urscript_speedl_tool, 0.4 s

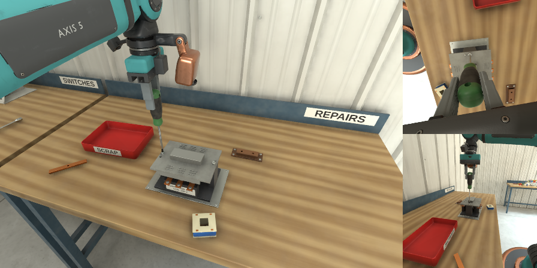R -126 248 484, 0 100 0, 19 0 98, 31. Base. Camera 515, -1 59 81, 100 2 0

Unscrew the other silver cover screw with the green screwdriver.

speedl(in_tool([-0.001, -0.004, 0.000, 0.00, 0.00, -2.03]), a=5)
rq_move(203)
set_base([0.000, 0.000, 0.000])
